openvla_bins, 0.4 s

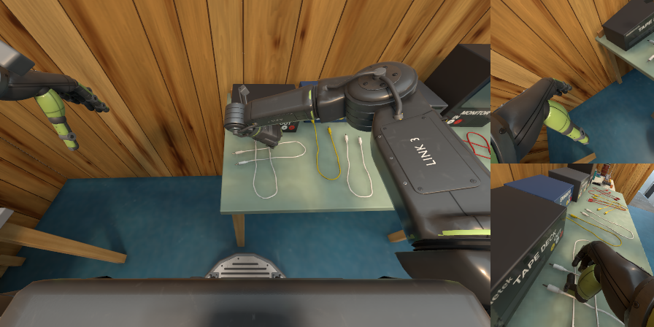R 80 -95 647, -1 21 98, 100 -1 1, 7, tips 17 31 106, 18 63 108, 6 43 74, -10 40 67, -21 39 60. L -340 -85 369, -1 58 81, 0 81 -58, 96, tips 15 12 123, 21 -106 124, 4 -106 125, -13 -107 122, -28 -104 102. Base. Head 0 54. Camera 1326, 0 -59 -81

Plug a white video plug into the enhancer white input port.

129 128 132 128 129 129 20 128 128 128 128 128 128 128 128 128 128 128 128 128 128 128 128 128 128 128 128 128 255 128 128 128 128 128 128 128 128 128 128 128 128 128 128 128 128 128 128 128 128
